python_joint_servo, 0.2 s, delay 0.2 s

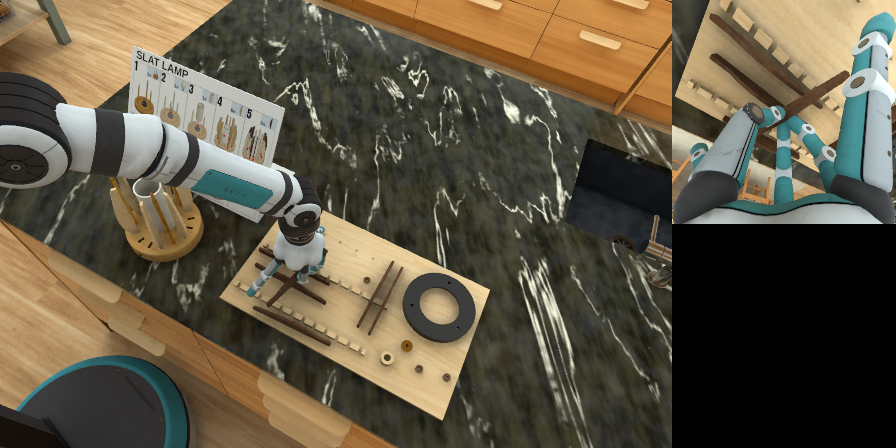R joints 29 66 68 -1 46 61, 636 -328 76, 0 -2 -100, 1 -100 2, 6, tips 0 -12 147, 107 -34 135, 7 8 147, -7 8 147, -110 -36 132. Torso joints 913. Base. Camera 306 -644 954, 45 32 -83, 66 -75 7
arm.servo_j([0.514, 1.149, 1.181, -0.017, 0.800, 1.058])
arm.gripper.move(0.006)
arm.move_thumb(0.000, -0.012, 0.147)
arm.move_index(0.107, -0.034, 0.135)
arm.move_middle(0.007, 0.008, 0.147)
arm.move_ring(-0.007, 0.008, 0.147)
arm.move_little(-0.110, -0.036, 0.132)
torso.move(0.913)
base.move(0.000, 0.000, 0.000)

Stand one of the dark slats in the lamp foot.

arm.servo_j([0.494, 1.201, 1.075, -0.011, 0.853, 0.553])
arm.gripper.move(0.000)
arm.move_thumb(0.000, -0.010, 0.146)
arm.move_index(0.110, -0.036, 0.131)
arm.move_middle(0.005, 0.007, 0.146)
arm.move_ring(-0.005, 0.007, 0.146)
